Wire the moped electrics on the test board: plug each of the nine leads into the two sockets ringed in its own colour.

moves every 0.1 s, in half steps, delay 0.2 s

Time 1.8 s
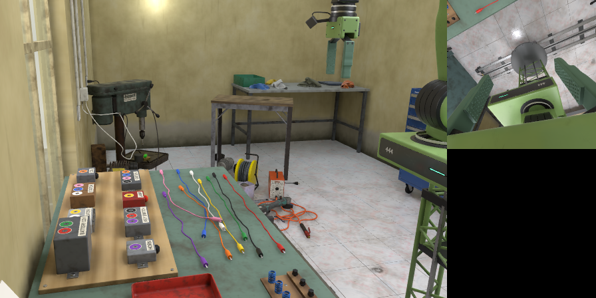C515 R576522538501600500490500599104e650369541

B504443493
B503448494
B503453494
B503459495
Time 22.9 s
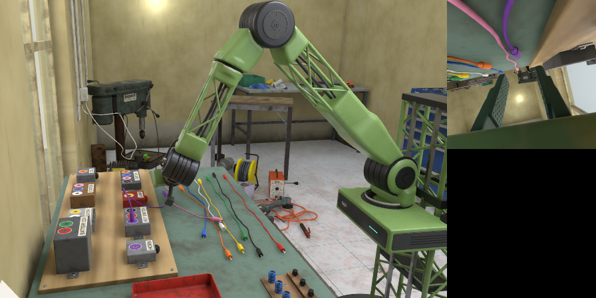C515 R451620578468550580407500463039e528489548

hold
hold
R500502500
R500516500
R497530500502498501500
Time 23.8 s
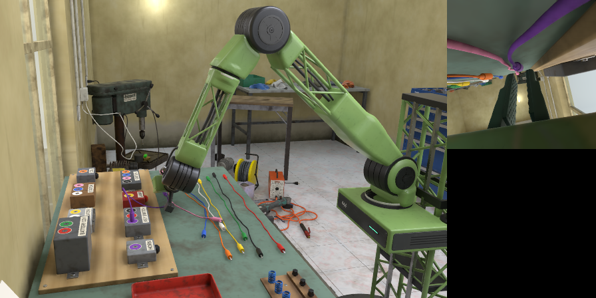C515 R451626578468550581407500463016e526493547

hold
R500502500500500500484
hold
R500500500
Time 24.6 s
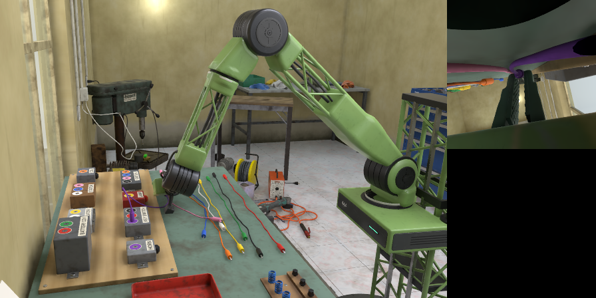C515 R451627578467549581407500463010e524495546

hold
R500488500
R500476500
R500464500
R500464500
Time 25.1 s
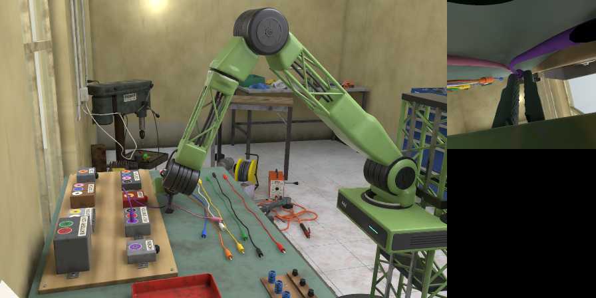C515 R451626578467549581407500463010e525494547

R500476500
R500492500
R500500500
hold
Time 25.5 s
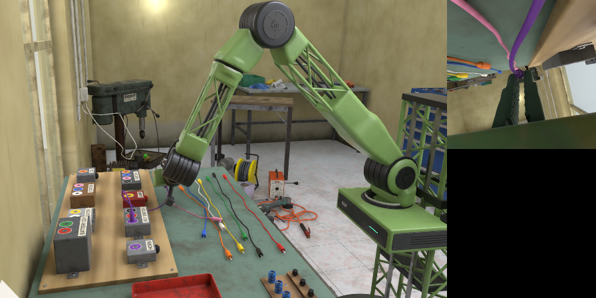C515 R451620578467550580407500462010e528490548

R500498500
R500486500497502500500
R501470498494502500500
R502454488486506501500
R499446476477510502500
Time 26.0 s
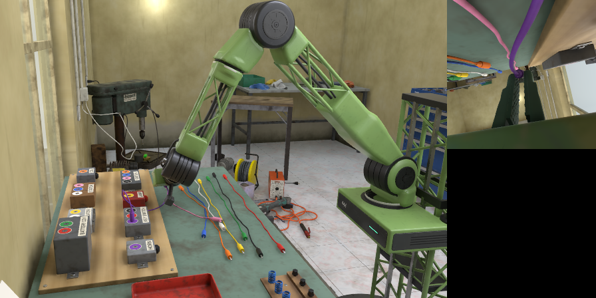C515 R451619578468550580407500463010e529489548

R500442456472514502500
R500448438468514504500
R500458425466516503500
R501464420466516503500
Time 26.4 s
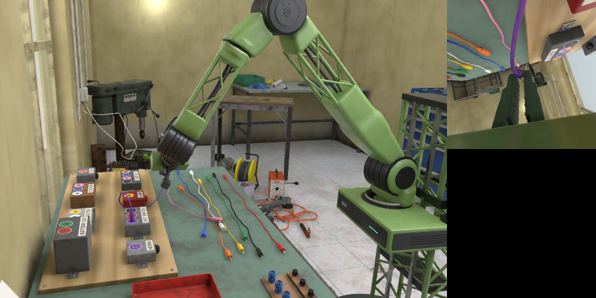C515 R451607573472561574405493470010e538480551

R498472415465516505500
R499476413465516505500
R499480413465516505500
R499484411466516503500
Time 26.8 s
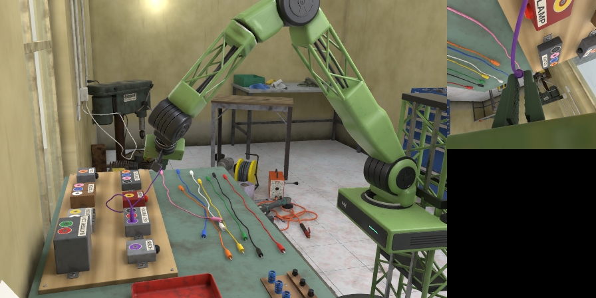C515 R451599556478577560402485484010e545474550

R499486411466516503500
R498490409465516505500
R498492409463516503500
R499494408463516503500
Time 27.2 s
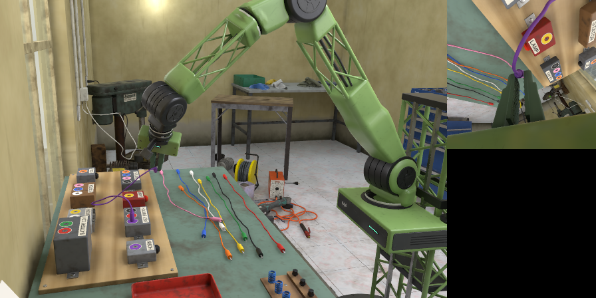C515 R451595537482589541402480501010e549472548

R499496408465516505500
R499498408465516505500
R499502408465516505500
R499506408465514505500
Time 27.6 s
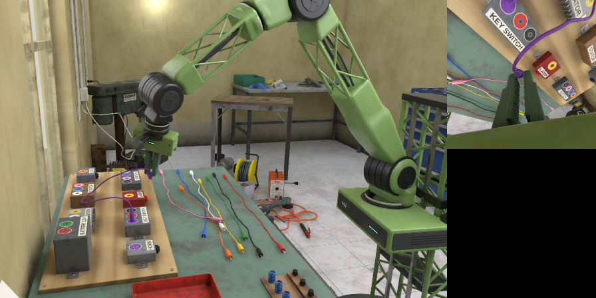C515 R451594517483597519404479518010e551471546

R499508408465514505500
R496512408465516502500
R498518409465516502500
R498524409465516505500
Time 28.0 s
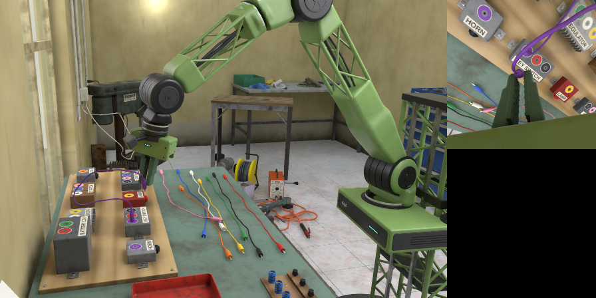C515 R450594497481598496407483533010e551472543

R499534413465516505500
R499548423465516505500
R497556451469514503500
R499556476475510502500
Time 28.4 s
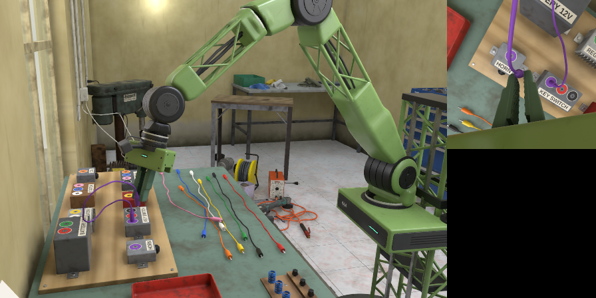C515 R450599477477594474413491548010e550475539

R501552493483508501500
R501542498492504501500
R502524501496502502500
hold
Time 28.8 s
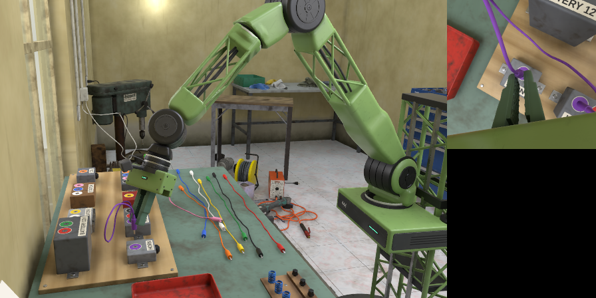C515 R449610470472587460417499556010e545479537

hold
R500500500
hold
R500504500
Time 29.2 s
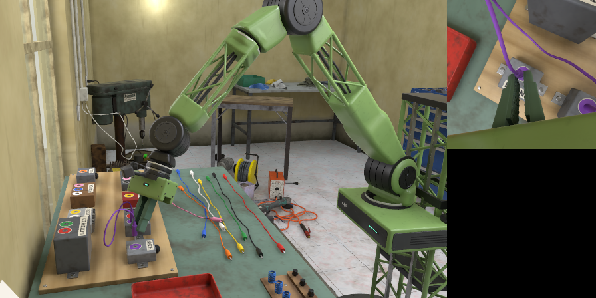C515 R450613470471586458418500557010e544480536

R501514498501500498500
R501522498
R501522498
R500516500
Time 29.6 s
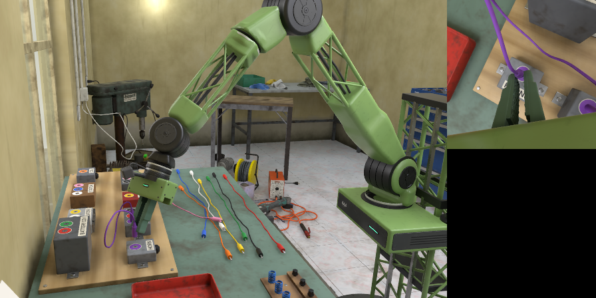C515 R450614470472587459418500557010e543481536

R500516500
R498518499
R500520497
R498524496
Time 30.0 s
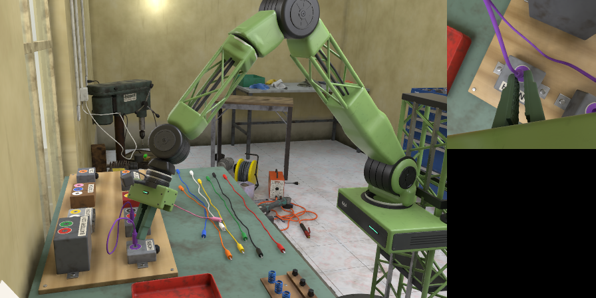C515 R450618470472587459418500557010e541483535

R498528496
R498528496
hold
R497522497
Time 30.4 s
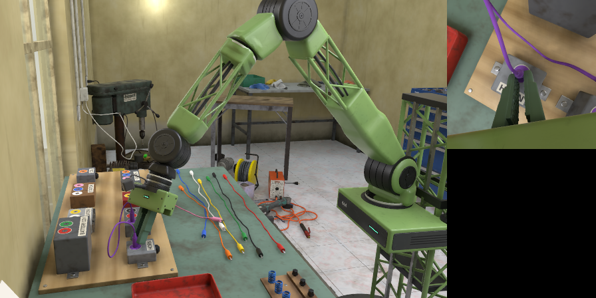C515 R450620470471586458418500557010e540484534

R500510500
R500500500
R500498500
hold
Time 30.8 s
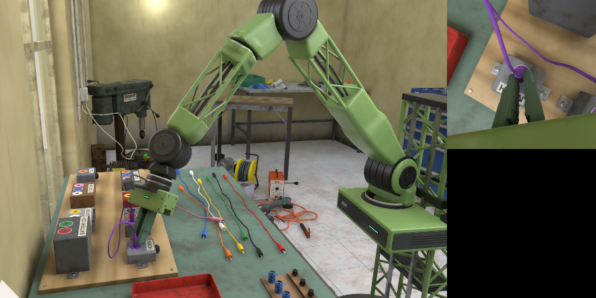C515 R450621470471586458418500557010e540484534

hold
R500498500500500500511
hold
hold
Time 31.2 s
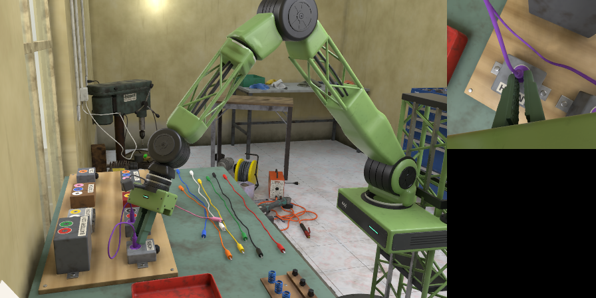C515 R450621470472587459418500557010e540484534

hold
R500500500
R502496501
R505490504
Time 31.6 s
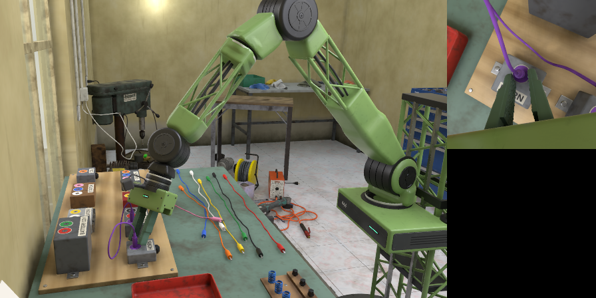C515 R450620470472587459418500557021e540484534

R506482508
R508476512500502497500
R511468515501506490500
R516464518503510484500
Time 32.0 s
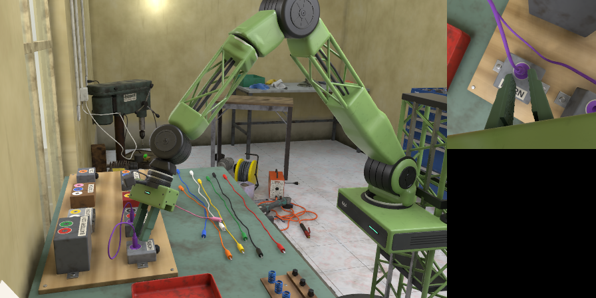C515 R451618471472587459418500557021e542482535

R519464524506516477500
R524466531507520472500
R529470534507520470500
R532478537507520470500
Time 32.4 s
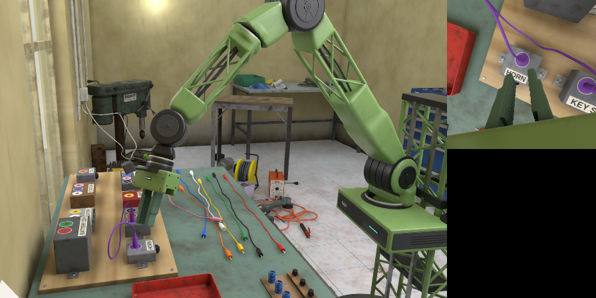C515 R454610475480591464424509564021e545478538

R534486537509520468500
R537488536507520470500
R537488536507520470500
R538492539507520470500
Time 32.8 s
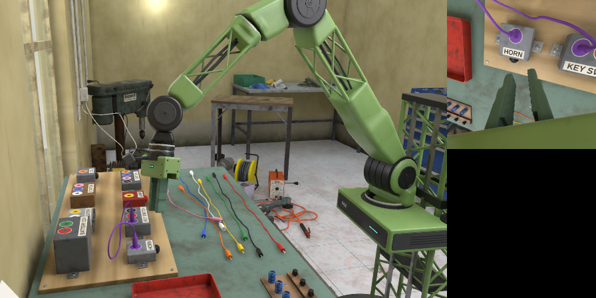C515 R461605483497596471438521576021e547476542

R536494538507522470500
R539496538507522470500
R539498538509520468500
R538500539507520467500
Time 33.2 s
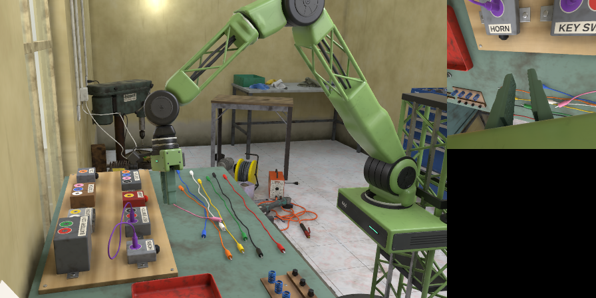C515 R469604492513596475457528586021e547475545

R536500538506520468500
R537500536507520470500
R537502536507520470500
R536504538507520470500
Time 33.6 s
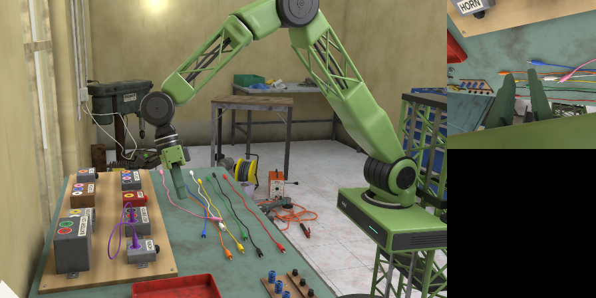C515 R478603500532592476478531592021e544476549

R537506536507520470500
R536508535507520470523
R534510537506520468500
R534508534506522468500
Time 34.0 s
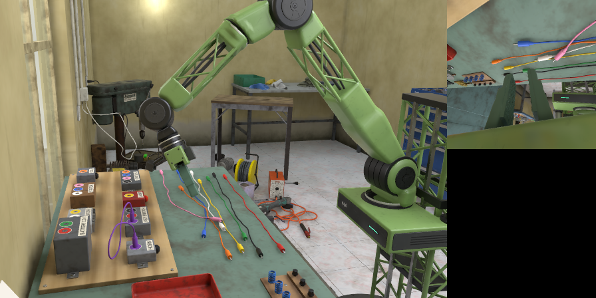C515 R486604508547584475499529596021e541477553

R534512534507522470500
R534514534507520470500
R531518534507520470500
R530522530507520470500
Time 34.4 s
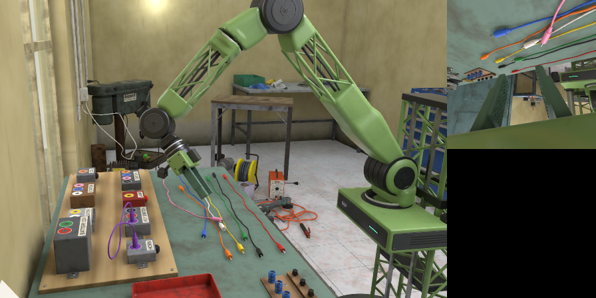C515 R493606515561573470521522595044e536480557

R528528526507520470500
R520534522507520470500
R514536514506518471500
R506534505505516475500
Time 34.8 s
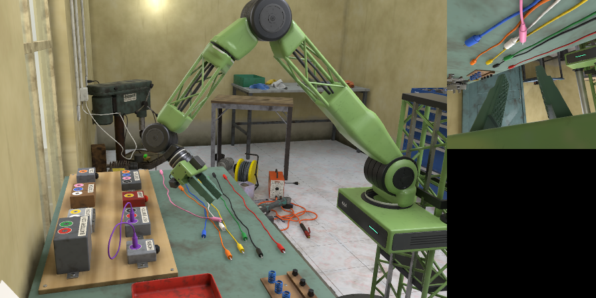C515 R499612522571560464539510592044e529485562

R502530501503510484500
R500522500501504493500
R501510498501502498500
R500502500
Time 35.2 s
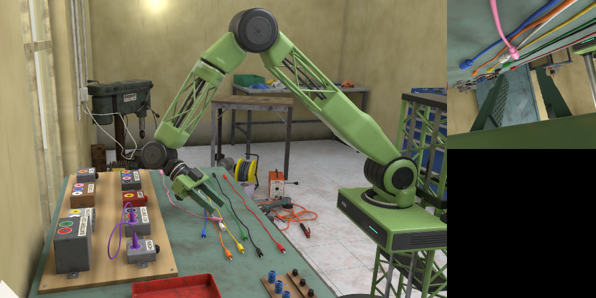C515 R500619523576550458548500588044e520493564

R500500500500500500500
hold
hold
hold
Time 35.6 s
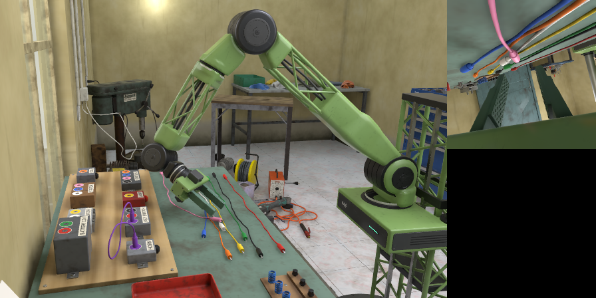C515 R500620523576550458549500587044e519494564

R500500500500500500472
hold
hold
hold
hold
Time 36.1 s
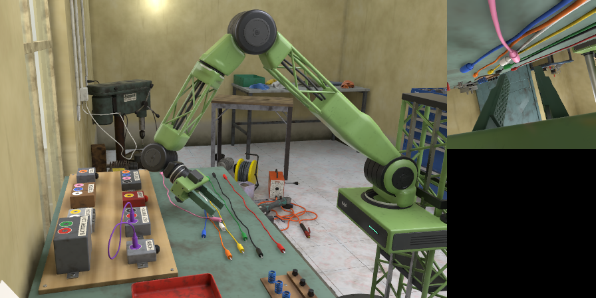C515 R501619523576550458549500587034e519494564

hold
R501506498
R502516494497504497500
R504526493497504495500
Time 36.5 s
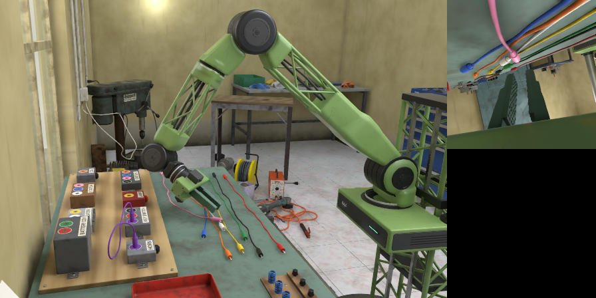C515 R501620523576550458549500587016e519494564

R503528497
R501522498
R500510500
hold
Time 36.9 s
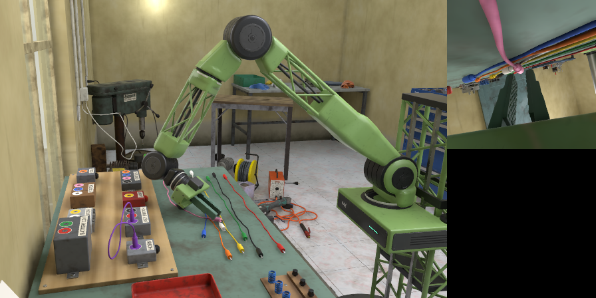C515 R501625522576547456550500586016e516498563

R500500500500500500484
hold
hold
hold
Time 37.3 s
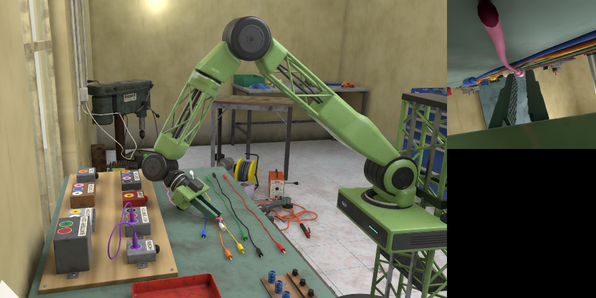C515 R501625522576547456550500586012e516499563

hold
hold
hold
hold
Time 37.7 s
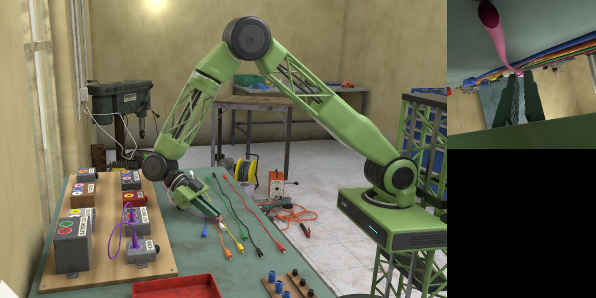C515 R501625522576547456550500586010e516499563

R500488500
R500476500
R500466500
R500464500
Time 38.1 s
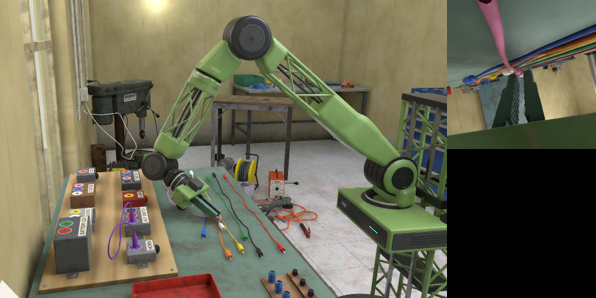C515 R501624522576547456550500586010e516498563

R500476500
hold
hold
hold
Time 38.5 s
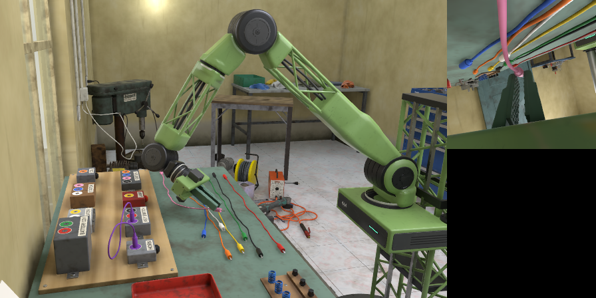C515 R501618522576547456550500586010e519494564

R500484500500500503500
R499470502499498507500
R494452508501494514500
R482446516502490520500
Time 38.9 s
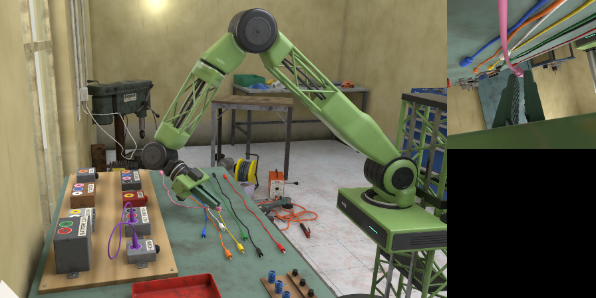C515 R501616522576548456550500586010e520493564

R467444530502488528500
R453450541501486533500
R445458547502484535500
R438466550502484535500
